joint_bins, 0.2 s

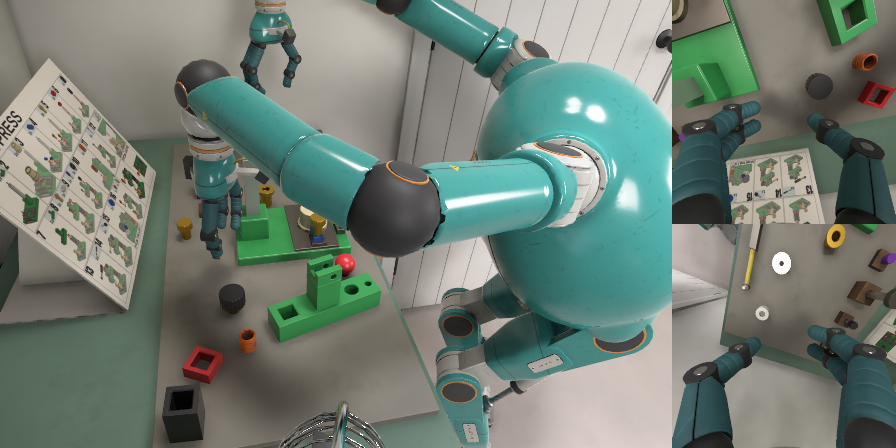R joints 140 42 -83 59 109 -102 -1, 604 -71 207, 0 -1 -100, 65 76 0, 51, tips 0 -35 145, 12 34 146, -12 34 146. L joints 123 83 -81 90 104 -95 -47, 555 329 120, 0 0 -100, -14 99 0, 51, tips 0 35 145, 12 -34 146, -12 -34 146. Torso joints 338. Base. Camera 279 871 599, 14 -78 -61, -97 -22 5

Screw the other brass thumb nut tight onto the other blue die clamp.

128 128 128 128 128 128 128 104 128 128 128 128 128 128 128 128 128 131 98 127 92 124 126 168 104 128 128 128 128 128 128 128 128 128 128 128 128 128
